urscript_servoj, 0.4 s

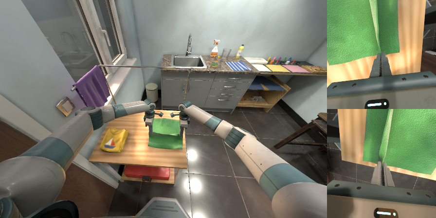R joints 52 16 -67 69 61 -94 -43, 614 -100 874, -20 1 -98, 98 0 -20, 6. L joints 64 22 -89 71 78 -81 -40, 615 140 874, -19 0 -98, -98 0 19, 3. Torso joints 902. Base. Head 4 45. Camera 139 6 1629, 70 5 -71, 7 -100 0
servoj([0.9146, 0.2772, -1.1638, 1.2071, 1.0634, -1.6390, -0.7523]) # right
rq_move(243) # right
servoj([1.1110, 0.3897, -1.5565, 1.2459, 1.3570, -1.4062, -0.7024]) # left
rq_move(249) # left
set_torso([0.902])
set_base([0.000, 0.000, 0.0000])
set_head([0.0710, 0.7855])

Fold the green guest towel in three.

servoj([0.9590, 0.1286, -1.1671, 0.7883, 1.1154, -1.6142, -0.9791]) # right
rq_move(240) # right
servoj([1.0834, 0.2291, -1.5377, 0.8433, 1.4507, -1.4612, -0.9547]) # left
rq_move(253) # left
set_head([0.0710, 0.7868])
